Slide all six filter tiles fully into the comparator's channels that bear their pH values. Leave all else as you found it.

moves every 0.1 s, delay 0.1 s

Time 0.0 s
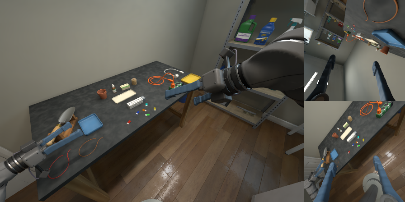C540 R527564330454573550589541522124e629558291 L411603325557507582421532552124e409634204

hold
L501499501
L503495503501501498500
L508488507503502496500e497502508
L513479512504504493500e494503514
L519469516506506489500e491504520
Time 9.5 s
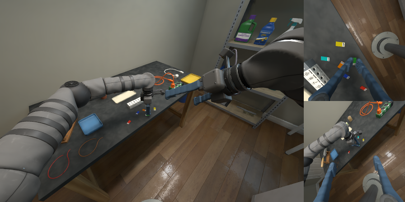C540 R527564330454573550589541522124e629558291 L493639380500600500504500400009e428559330

L499508500500499500500
L500508500
L500508500
L500507500
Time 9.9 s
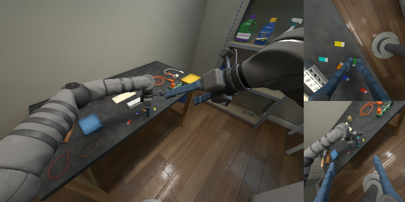C540 R527564330454573550589541522124e629558290 L493642380500600500505500400009e428561329

L500506500500497500500
L500506500500479500500
L500506500500458500500
L500506499500444500500
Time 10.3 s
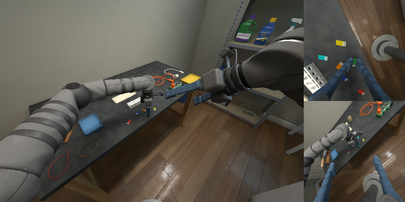C540 R527564330454573550589541522124e629558291 L493642381500600500519500402008e429561330

L500506499500439500500e503487501
L499506499500438500500
L499506499500438500500
L499506499499438500500
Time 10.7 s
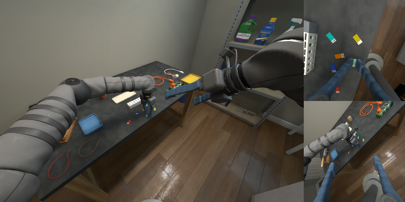C540 R527564330454573550589541522124e629558291 L493642381500600501580500440008e429557330

L500506500499440500500
L502506499499451501500
L503506498500463501500
L505506497500472501500e509493501
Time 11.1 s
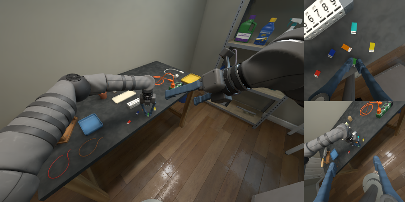C540 R527564330454573550589541522124e629558291 L493642381500600500600500504009e431552330

L507506497500475500500e509494500
L508506496499476500500e510495500
L508506496499476500500
L508506496499476500500
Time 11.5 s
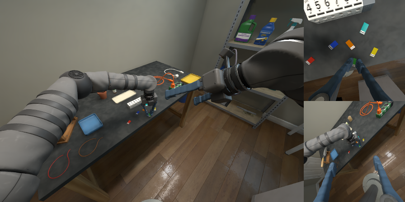C540 R527564330454573550589541522124e629558291 L495642380500600501594500535009e434549330

L508506496500476500500
L508506496500477500500
L508506496499478500500
L507504497499485500500
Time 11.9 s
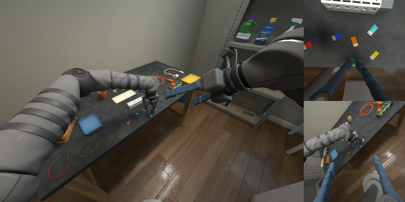C540 R527564330454573550589541522124e630558291 L498642379500600501580500560009e437547330

L505503497
hold
L501503498500499499500
hold
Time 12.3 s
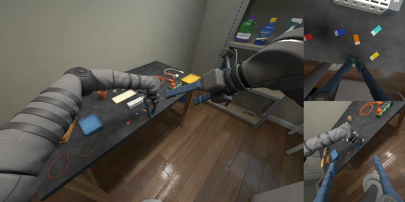C540 R527564330454573550589541522124e629558291 L499642379500600500574500568009e439546330

hold
L500503499499500500500
hold
hold
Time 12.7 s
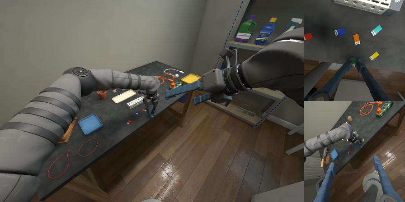C540 R527564330454573550589541522124e629558291 L499642379500600500573499568009e438546330

R508495500
R519489499
R534480498
R546474497
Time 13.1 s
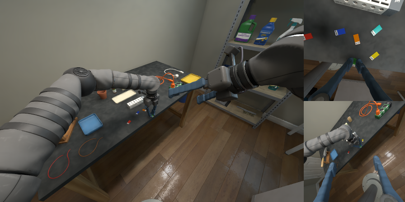C540 R531562329454573550589541522124e631557288 L499642379500600500573500568009e438546330

R553469497
R554469497
R544474497
R533481498
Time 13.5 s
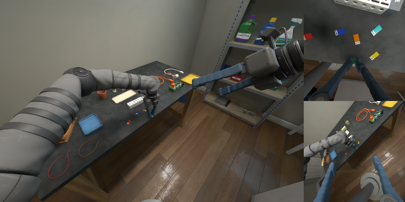C540 R550551328454573550589541522124e641555274 L499642379500600500573500568009e438546330

R520488499
R511493500
R505497500
hold
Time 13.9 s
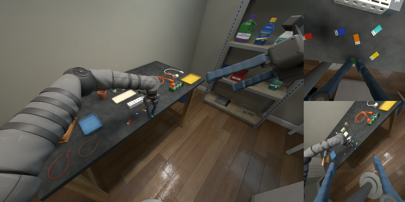C540 R557547328454573550589541522124e644553267 L499642379500600500573500568009e438546330

hold
hold
L501503498500497500500
L503503496500494500500
L504503495500491500500
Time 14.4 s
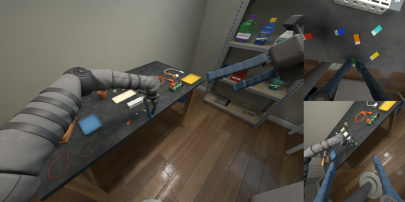C540 R557547328454573550589541522124e644553266 L499642379500600500573500569009e438546330

L504502495499491500500
L504502496499491500500
L503502496499491500500
hold
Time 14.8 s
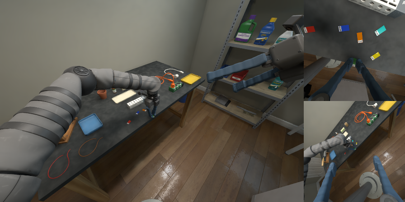C540 R557547328454573550589541522124e644553266 L500642377500600500565500576009e439545330

L502501498
L501498499
L501494499500500500504
L501490499
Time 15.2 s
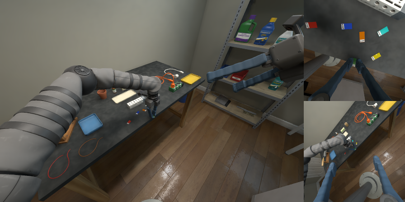C540 R557547328454573550589541522124e644553266 L501642377500600500561500579009e440545330

L500489500500504500500
L500492500500523500500
L500497500500544500500e495508501
L500500500500559500500e493513501
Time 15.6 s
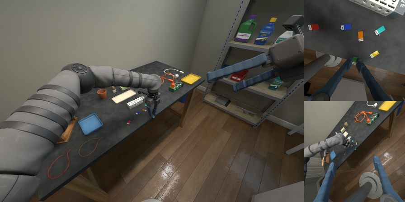C540 R557547328454573550589541522124e644553266 L501639377500600500568500574013e439543330

L500500500500560500500
L500498500501545502500
L500497500503526504500
L501495499506514506500
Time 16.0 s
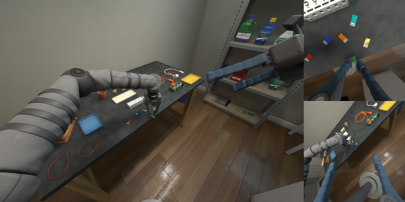C540 R557547328454573550589541522124e644553266 L501639377500600501599500514013e436548330

L502495499508510508500
L503494498509511509500
L503493498510512510500
L503493497511513512500
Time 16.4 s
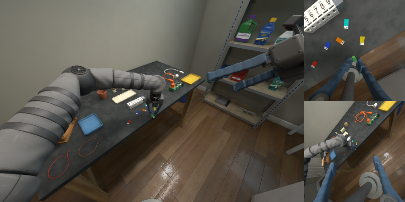C540 R557547328454573550589541522124e644553266 L502637376492599510600509498013e439545330

L504493497512514512500
L505495497512514513500
L505495497512514513500
L505497496512513514500
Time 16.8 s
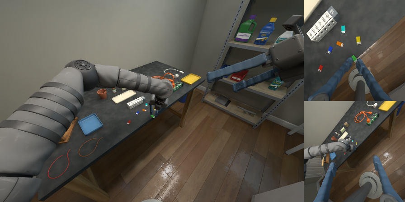C540 R557547328454573550589541522124e644553266 L503634375481594527596524483013e444540329

L506497496512513514500
L506499496512513515500
L507500496512513515500
L507501496512512515500
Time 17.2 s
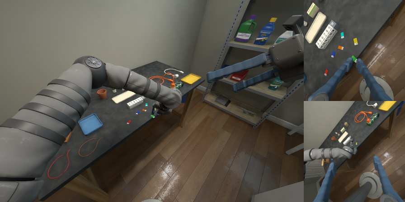C540 R557547328454573550589541522124e644553266 L505634374471585544586544473013e454536327

L506502495511512515500e524511497
L505503496511512515500e516523500
L505504496511512515500e512531502
L505505497512511516500e512535501
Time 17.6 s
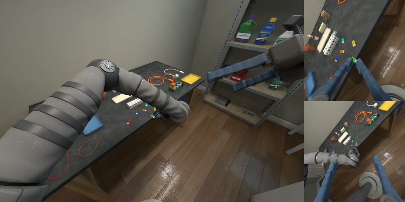C540 R557547328454573550589541522124e644553266 L507634372464571560571563469013e463540326

L505505498512511516500e511537500
L504506499512511516500e509540499
L503507500512510516500e506541498
L501508501512510517500e504543497
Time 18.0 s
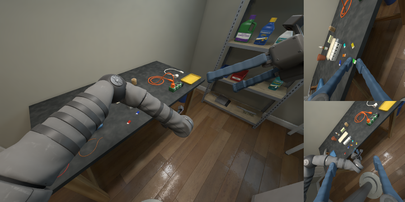C540 R557547328454573550589541522124e644553266 L509636371461554575553579470013e466552326

L500508502512510517500e502545496
L500508502513509517500e499545494
L499508502513509517500e501541493
L498507502513508517500e501537492
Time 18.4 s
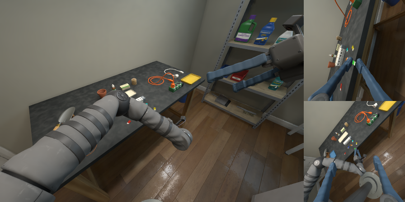C540 R557547328454573550589541522124e644553266 L509639372462534586532592478013e467568325

L498506501513507516500e500535491
L498506501512506515500e497536490
L499505500511505513500e495535490
L498504500509503511500e495528491
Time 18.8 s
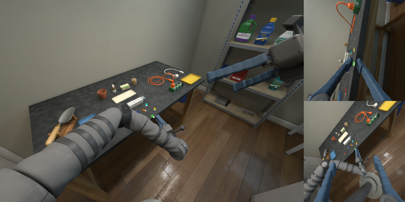C540 R557547328454573550589541522124e644553266 L508641373465512593511599491013e467581322

L498503500507502507500e496521493
L498502500504501504500e497512496
L499501500e498505498
hold
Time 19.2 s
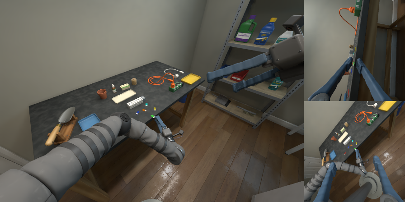C540 R557547328454573550589541522124e644553266 L508642373466500594500600500013e465590319

hold
hold
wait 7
L497500503
L494501507e493500502
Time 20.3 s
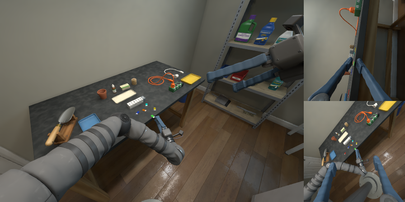C540 R557547328454573550589541522124e644553266 L508642373467500594500600500013e465590319

L492501509e490501502
L492501508e490502502
L494500505e491502501
L496500503e492503501
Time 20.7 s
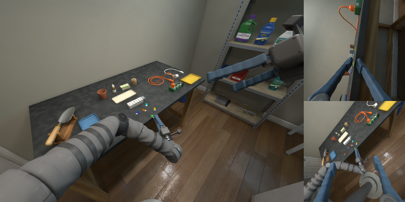C540 R557547328454573550589541522124e644553266 L505643375467500594500600500013e463590320

Le494505500
hold
Le496504499
hold
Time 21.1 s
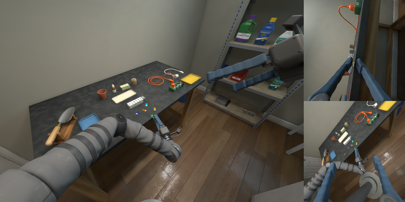C540 R557547328454573550589541522124e644553266 L505643376467500594500600500013e460592320

hold
L498500502500500500487
hold
hold
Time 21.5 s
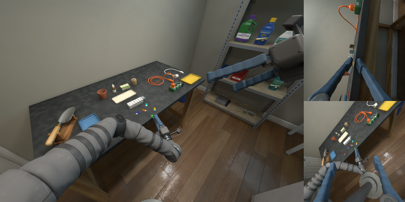C540 R557547328454573550589541522124e644553266 L505643376467500594500600500012e460592320

L499499501
hold
L500496501
L500493501499500500500
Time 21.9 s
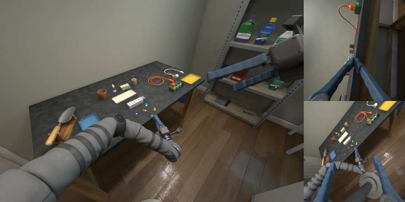C540 R557547328454573550589541522124e644553266 L504643376467500594500600500000e460592320

L498490503496500496500
L495489505491501492500
L492488508487501488500
L490487510484501486500
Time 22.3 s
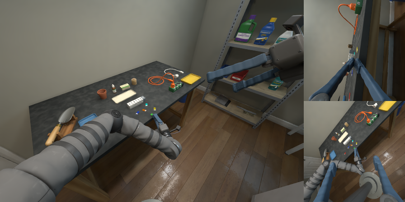C540 R557547328454573550589541522124e644553266 L503639377468509594506600493000e457588322

L487486513484500485500
L486486514483501485500
L485485516483501485500e461455511
L484485518483501485500
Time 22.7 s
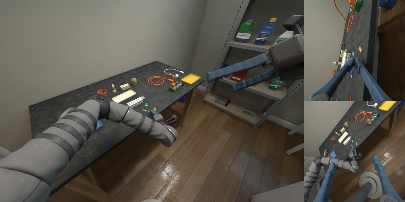C540 R557547328454573550589541522124e644553266 L499634381473533590524593473000e446574328

L483485519482501485500
L482485520482501485500
L481485520483501484500
L480486521483501484500
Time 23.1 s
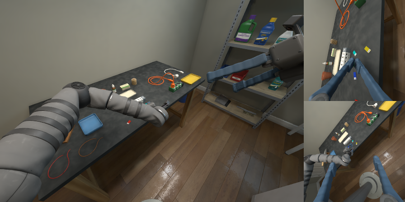C540 R557547328454573550589541522124e644553266 L493629388482556581540579454000e430560330

L480487521483501484500
L480487521483502485500
L481489520483501485500
L481491520483501485500
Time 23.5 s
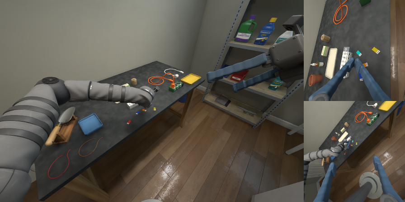C540 R557547328454573550589541522124e644553266 L485624396495574567552559438000e414554327

L482493519483501485500
L483495518483501485500
L485498517483501485500
L486500515483501485500
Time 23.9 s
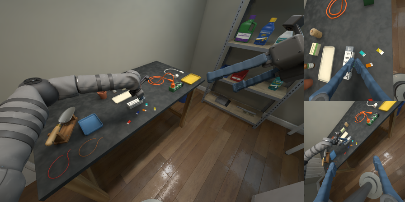C540 R557547328454573550589541522124e644553266 L479622403510587549560534428000e405553324

L488503513483500485500
L490505511484500486500
L493507508488500489500
L495507506492500493500
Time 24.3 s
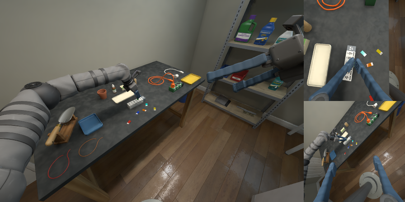C540 R557547328454573550589541522124e644553266 L475623408527592530564507423000e404557323

L497506503
L498506502
L500505500
L500504500500500500500
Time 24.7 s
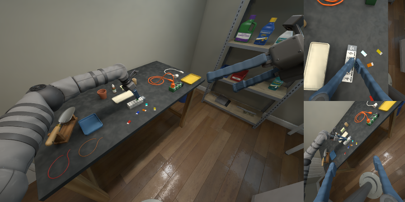C540 R557547328454573550589541522124e644553266 L473625409530592526564500423000e406559324

hold
hold
L500501500
hold
hold
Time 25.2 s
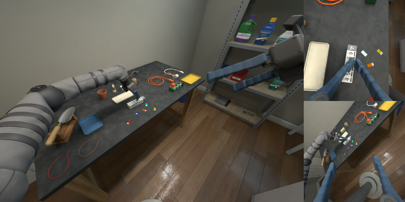C540 R557547328454573550589541522124e644553266 L474626409531592525564500423000e406560324

hold
hold
L499501500499499498500
L498503500498498497500
L497504500
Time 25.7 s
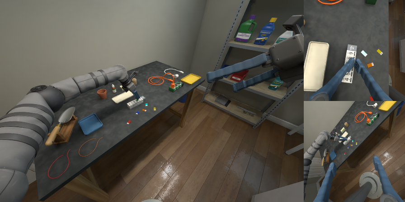C540 R557547328454573550589541522124e644553266 L473627409531592525564499423000e406560324

L499504500
L500504500
hold
L501503500
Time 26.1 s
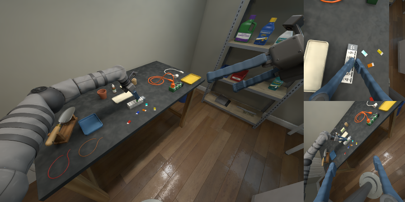C540 R557547328454573550589541522124e644553266 L473628409533591524565497424000e405562324

hold
L500503500
L500503500
hold
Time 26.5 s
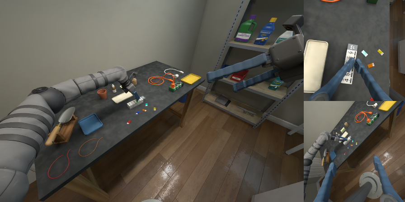C540 R557547328454573550589541522124e644553266 L473629409532591524565497424000e406562324

L500501500
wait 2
L500498500e499495500
L500495500
L500491500
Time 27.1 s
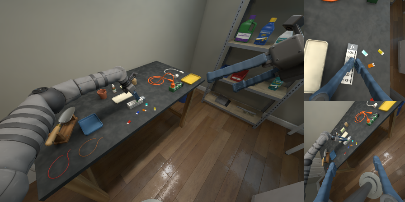C540 R557547328454573550589541522124e644553266 L473629409532591524565497424000e406562324

L500491500
hold
hold
hold
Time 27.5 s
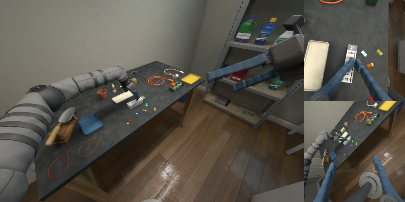C540 R557547328454573550589541522124e644553266 L473626409532591524565497424000e405560324

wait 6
L500502500500499500500
L499503500500498500500
L499504500
L499504500
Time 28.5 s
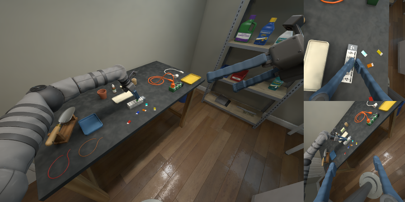C540 R557547328454573550589541522124e644553266 L473627409532591525566497425000e405560324

L500504500
L501503501
L501502501
L501502501
